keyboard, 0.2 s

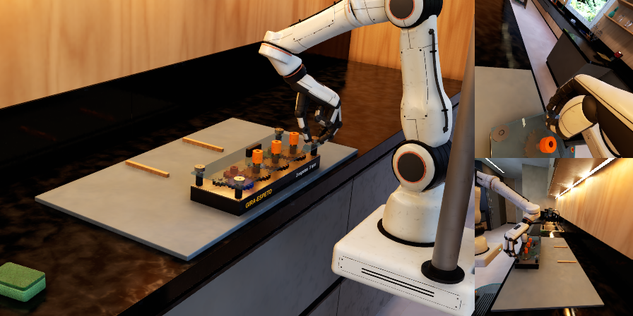R 252 623 1833, 0 100 2, 98 0 19, 16, tips 20 48 176, 34 84 178, 9 85 178, -14 61 79, -31 59 72. Base. Camera 736, 2 36 93, 100 -5 0

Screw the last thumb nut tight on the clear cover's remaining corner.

> d1 w1 e24 x14 thumb 0 -4 1 index 1 1 0 middle 0 1 1
